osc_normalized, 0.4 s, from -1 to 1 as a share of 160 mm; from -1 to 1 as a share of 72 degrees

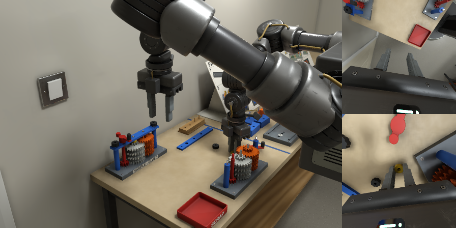R 457 -119 818, 0 0 -100, -94 34 0, 21. L 487 252 1098, 0 0 -100, -98 -18 0, 41. Base. Camera -69 867 1487, 58 -69 -42, -77 -64 -2

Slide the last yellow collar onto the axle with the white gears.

[-0.051, 0.069, 0.382, 0.000, 0.000, 0.025, 1.00, 0.000, 0.000, 0.000, 0.000, 0.000, 0.000, 0.24, 0.000, 0.000, 0.000]
